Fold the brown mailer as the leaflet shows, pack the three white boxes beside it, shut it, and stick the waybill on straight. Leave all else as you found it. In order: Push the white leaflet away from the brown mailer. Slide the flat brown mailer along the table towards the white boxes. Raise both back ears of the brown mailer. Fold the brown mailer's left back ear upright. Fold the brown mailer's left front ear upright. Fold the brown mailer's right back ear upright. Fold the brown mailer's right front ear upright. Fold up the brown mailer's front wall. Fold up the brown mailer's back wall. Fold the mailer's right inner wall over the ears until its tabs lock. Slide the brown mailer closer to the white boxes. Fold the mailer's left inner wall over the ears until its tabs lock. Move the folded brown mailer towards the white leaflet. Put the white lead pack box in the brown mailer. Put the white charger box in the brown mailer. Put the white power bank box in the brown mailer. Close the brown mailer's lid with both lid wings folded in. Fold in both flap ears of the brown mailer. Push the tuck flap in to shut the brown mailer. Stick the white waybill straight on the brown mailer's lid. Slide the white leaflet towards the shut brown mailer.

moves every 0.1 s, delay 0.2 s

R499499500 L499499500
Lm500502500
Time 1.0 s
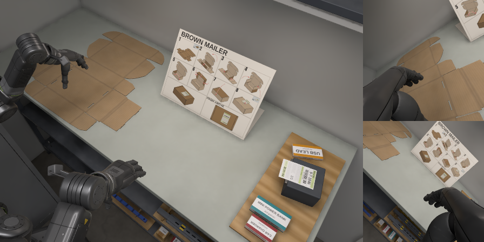C552 R460690339500600500543500590096t515488623i521606624m504606625r487607622l472604602e431656242 L403694452500600500457500410096t515512623i521394624m504394625r487393622l472396602e338702421

Li498500500m500519499r500511501l500502501
Li496500500m500544485r500542494l502524507
Li495500500m502555462r502563467l506554496
Lm502540457r503550448l507560468
Li498500500m502517470l505538455
Ll501511465
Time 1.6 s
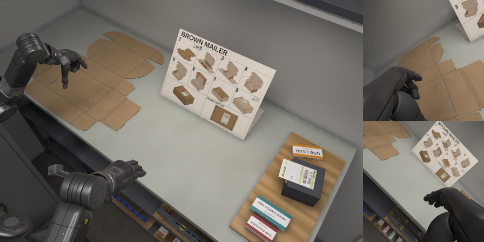C552 R460690339500600500543500590096t515488623i521606624m504606625r487607622l472604602e431656243 L403694452500600500457500410076t515512623i517395624m505448599r488450602l476439605e338702421

Lm500501494l500500486
Lm500500495r500499495l500499494
Rm500498500
Ri498500500m500481499r500489501l500498501
Ri496500500m500456485r500458494l502476507
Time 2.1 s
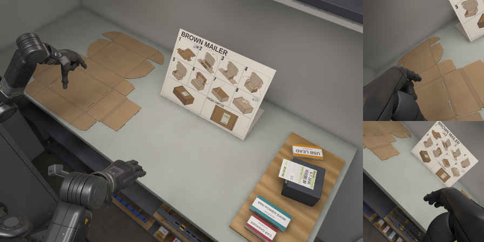C552 R460690339500600500543500590096t515488623i521606624m504606625r487607622l472604602e431656243 L403694452500600500457500410072t515512623i515394624m506457576r490460569l478462562e338702421

Ri495500500m502445462r502437467l506446496
Rm502460457r503450448l507440468
Ri498500500m502483470l505462455
Rl501489465
Rm500499494l500500486
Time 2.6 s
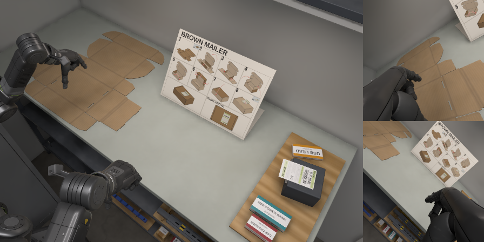C552 R460690339500600500543500590072t515488623i516604624m506545585r490540580l478541586e431656243 L403694452500600500457500410072t515512623i515394624m506457574r490460566l479461560e338702421

Rm500500495r500501495l500501494
B502497498
B508490494
B517479488
B525469482
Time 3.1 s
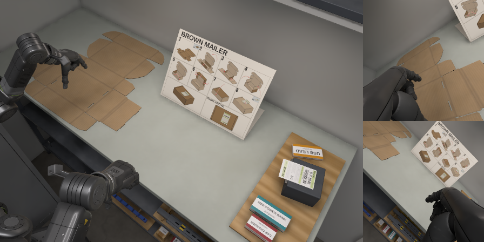C552 R460690339500600500543500590072t515488623i515605624m506543575r490540567l478538560e431656242 L403694452500600500457500410072t515512623i515394624m506457574r490460566l479461560e339702421

B531460477
B535454473
B538450470
R499499499 B539449470
B539449470
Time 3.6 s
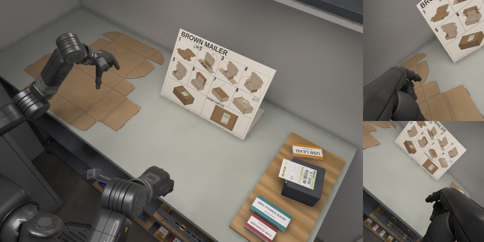C552 R486690334500600500550500586072t515488623i515606624m506543574r490540566l478539560e447656240 L439694451500600500449500414072t515512623i515394624m506457574r490460566l479461560e367702425

B536453472
B532458475
B527466480
B520474485
B512485490
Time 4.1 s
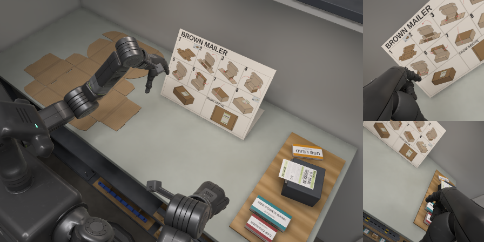C552 R519690324499600500559500581072t515488623i515606624m506543574r490540566l478539560e470656235 L483694446499600500441500419072t515512623i515394624m506457574r490460566l479461560e410702427

hold
hold
hold
hold
hold
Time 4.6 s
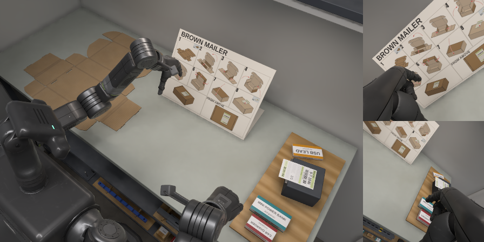C552 R524689321500600500561500579072t515488623i515606624m506543574r490540566l478539560e476656233 L491693444500600500439500421072t515512623i515394624m506457574r490460566l479461560e423702427

hold
hold
hold
hold
L498499500
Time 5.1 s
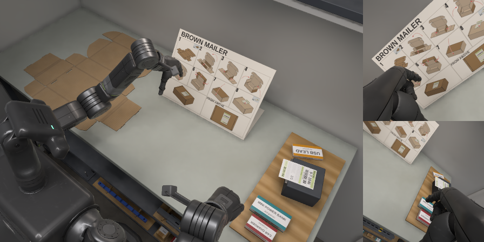C552 R525690321500600500561500579072t515488623i515606624m506543574r490540566l478539560e476656233 L492694444500600500439500421072t515512623i515394624m506457574r490460566l479461560e423702426

hold
R499497500 L499497500
R498491499e509505496 L498490499e502493495
R497482499e517504493 L497480499501500499500e502485490
R497474498501500499500e521500493 L498472498e502476486
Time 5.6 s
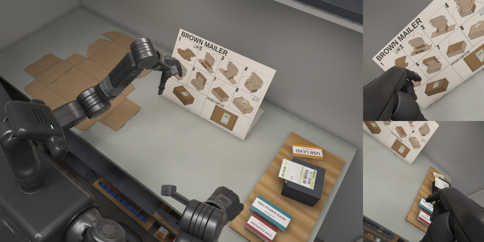C552 R525690321500600500561500579072t515488623i515606624m506543574r490540566l478539560e476656233 L492693444500600500439500421072t515512623i515394624m506457574r490460566l479461560e423702426

R498470498e520492495 L498469498e501471486
R498472500e517487497 L498473500e500472487
R499474502e515484499 L499475501e500473488
R499478502e513484500 L500480502e500476489
R500480502499500500500e512485499 L500482502e500478489
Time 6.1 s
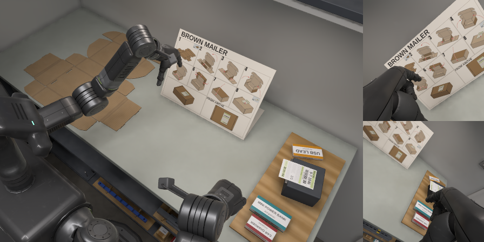C552 R524677320500600501561499579072t515488623i515606624m506543574r490540566l478539560e484655230 L492680443500600501439501421072t515512623i515394624m506457574r490460566l479461560e423691421

R500487502e511488499 L500488502499500500500e500484489
R500494502e508495500 L500496501e501493492
Re504501500 Le502499496
R499499501500500500500
hold
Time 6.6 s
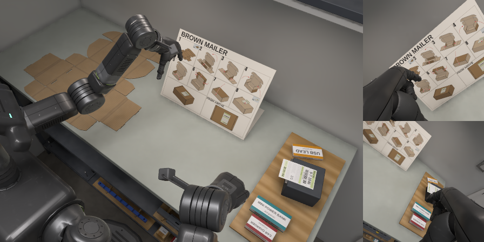C552 R525671321500600500561500579072t515488623i515606624m506543574r490540566l478539560e490648230 L492675444500600500439500421072t515512623i515394624m506457574r490460566l479461560e423682416

hold
R488503505505491504500 L494496515504498490500e488511513
R475509511511482509500 L490494531509496480500e471524527
R459516519518470516500 L483495550514494469500e449537541
R451519525522464519500 L478495557517493465500e434538544
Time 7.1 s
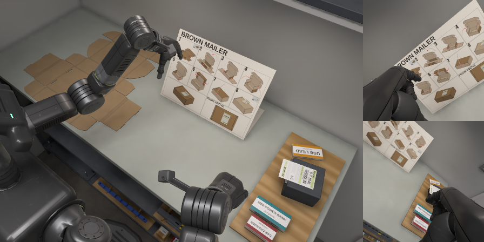C552 R522672322497600504555499583072t515488623i515606624m506543574r490540566l478539560e490650230 L492674447507600503441507420072t515512623i515394624m506457574r490460566l479461560e422684417

R449521532523464520500 L467501556517491472500e432534538
R452521538520469519500 L459506548516489486500e443525525
R458520545515478517500 L449512540515486502500
R465518552510488514500 L442516535513483514500
R472516561504499512500 L437519533512481521500
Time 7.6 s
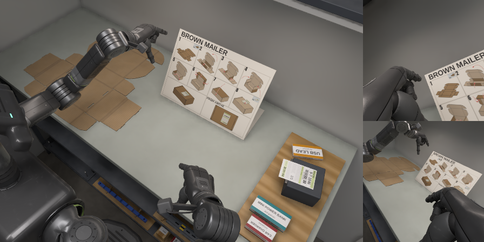C552 R501681335463590523512480597072t515488623i515606624m506543574r490540566l478539560e495665230 L481674471542586530461547421072t515512623i515394624m506457574r490460566l479461560e394699435

R477514568499507510500 L435520533511481522500
R480511572495513508500 L437521531510481520500
R483509573493516507500 L438522529507482518500e465502507
R485508574493518506500 L438524527504482514500e464503505
R485508576493519506500e530518592 L436526525500482510500e462506503
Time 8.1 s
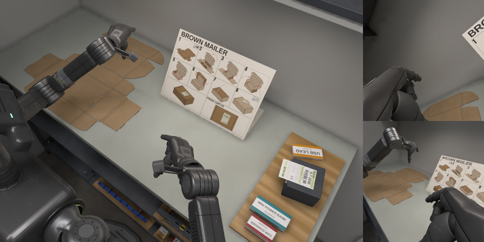C552 R486689367445579527516479596072t515488623i515606624m506543574r490540566l478539560e517673252 L447684489500583556471554421072t515512623i515394624m506457574r490460566l479461560e377702440

R484509579492520507500 L433530523496482503500e460511499
R484509579492520506500 L432532521492483497500e459512496
R489509574493520503500 L431534518488483492500
R494510566494519498500 L431536515485484488500e454510491
R506511549495518488500 L432537513484484485500e452507489
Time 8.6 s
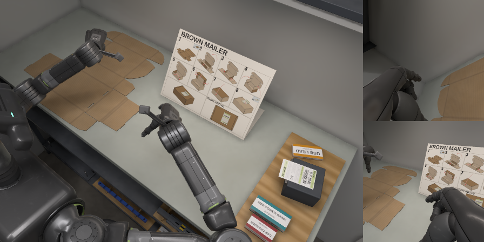C552 R478694404445577531544495589072t515488623i515606624m506543574r490540566l478539560e530682295 L415698500478585548490547412072t515512623i515394624m506457574r490460566l479461560e358706440

R518512533496516477500 L432537513484484484500e452506486
R533513515497514465500 L441532511486486486500e461505486
R543515501498512456500 L453525508489489489500
R543514494498510457500 L473514504494493494500
R486493498501497513500e500503499 L499497498500499500500
